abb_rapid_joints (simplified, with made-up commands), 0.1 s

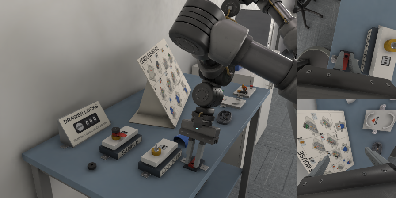R joints 137 42 -99 131 -84 18 -96, 458 -261 243, 38 0 -92, -92 -7 -38, 110. L joints 118 7 -125 129 -70 7 98, 413 201 21, 10 36 -93, 97 -26 0, 17. Torso joints 610. Camera 300 918 538, 31 -86 -40, -94 -33 0
T_ROB_R: MoveAbsJ [136.6,41.7,-99.2,130.7,-83.7,18.2,-95.5], v10, fine, tool0;
T_ROB_R: g_MoveTo 110.0;
T_ROB_L: MoveAbsJ [118.0,6.5,-125.4,129.0,-70.5,7.4,97.8], v10, fine, tool0;
T_ROB_L: g_MoveTo 17.3;
Set_torso [609.7];

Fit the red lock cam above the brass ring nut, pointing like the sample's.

T_ROB_R: MoveAbsJ [136.6,41.8,-99.1,130.7,-83.7,18.2,-95.5], v10, fine, tool0;
T_ROB_L: MoveAbsJ [119.0,6.8,-124.9,129.3,-70.6,8.3,97.7], v40, fine, tool0;
T_ROB_L: g_MoveTo 0.3;
